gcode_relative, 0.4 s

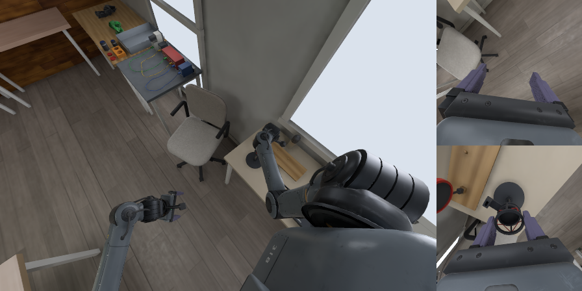R 251 -525 178, 0 1 -100, -50 87 0, 57. L 400 2 248, -8 -30 -95, -53 82 -22, 94. Base. Camera 199 -49 1046, 28 -35 -89, -78 -62 0

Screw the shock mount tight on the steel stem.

T1 G91 G1 X0.0 Y0.1 Z0.0 A-0.3 B0.2 C-35.0 S46.3
